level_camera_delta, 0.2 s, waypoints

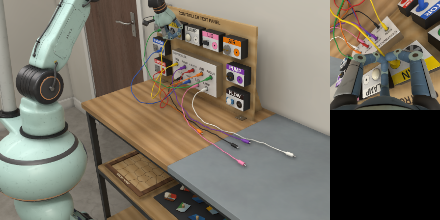R 3 537 1764, 31 92 24, 50 -37 78, 0, tips 0 -3 133, 12 3 132, -9 4 132. Base. Camera 828, -3 45 89, 100 7 0

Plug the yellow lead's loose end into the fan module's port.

R502501501500500500499t500496498i497502498m500501498 B500500500
